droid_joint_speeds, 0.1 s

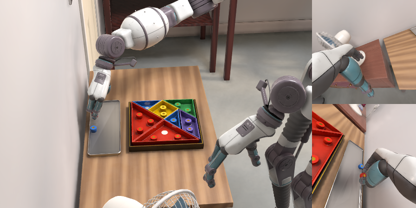R joints 44 40 -41 75 68 -48 -46, 782 -309 52, 22 -11 -97, 60 80 4, 7, tips 21 37 153, 24 75 155, 9 54 86. L joints 34 61 -32 123 41 -75 45, 591 317 248, 0 0 -100, -100 0 0, 119, tips 21 13 152, 30 -130 154, 6 -130 154. Torso joints 568. Base. Camera 1117 1041 1132, -31 -73 -61, -91 40 -1

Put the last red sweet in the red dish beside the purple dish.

[-0.30, 0.12, 0.04, 0.85, -1.16, -0.08, 1.70, 1.00, 0.000, 0.000, 0.000, 0.000, 0.000, 0.000, 0.000, 0.000, 0.000, 0.00, 0.00, 0.00, 0.00, 0.00, 0.00, 0.00, 0.00, 0.000, 0.000, 0.000, 0.000, 0.000, 0.000, 0.000, 0.000, 0.000, 0.000, 0.000, 0.000, 0.00]
